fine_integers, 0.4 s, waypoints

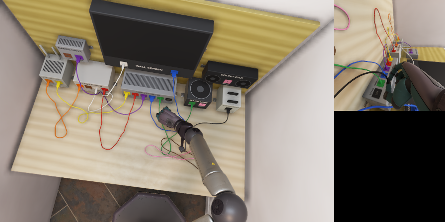R 663 15 125, 73 0 -68, 2 100 3, 4, tips 18 33 106, 20 59 108, 6 46 62, -10 43 55, -22 42 50. Base. Camera 313 88 1158, 33 -7 -94, 11 -99 11
66303,1524,12463,358,23188,218,433,1774,3326,10620,2007,5950,10844,645,4567,6193,-1046,4326,5549,-2210,4205,5043,0,0,0

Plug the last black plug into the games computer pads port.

70506,1090,11298,348,23201,228,0,1901,4142,10230,2057,4979,10252,647,4492,6238,-1058,4340,5510,-2145,4141,5105,11,-3,3
